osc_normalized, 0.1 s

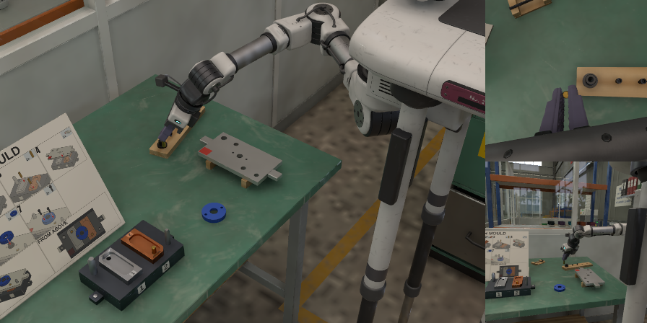R 742 195 894, 47 25 -85, 48 -88 1, 8. Base. Camera -254 1119 1935, 48 -60 -64, -78 -62 0

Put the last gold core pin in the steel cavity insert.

[-0.074, 0.156, 0.011, 0.004, 0.004, 0.053, 1.00, 0.000, 0.000, 0.000]
